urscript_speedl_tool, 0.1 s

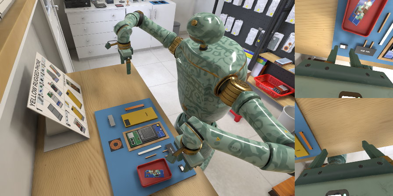R -112 518 846, 0 100 0, -38 0 92, 110. L 156 617 310, 0 100 0, -38 0 92, 36. Base. Camera 667, 2 67 74, 100 -3 0

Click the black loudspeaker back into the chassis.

speedl(in_tool([0.000, 0.000, 0.000, 0.00, 0.00, 0.00]), a=5) # right
rq_move(0) # right
speedl(in_tool([-0.003, 0.002, 0.005, 0.00, 0.00, 0.00]), a=5) # left
rq_move(172) # left
set_base([0.000, 0.000, 0.00])
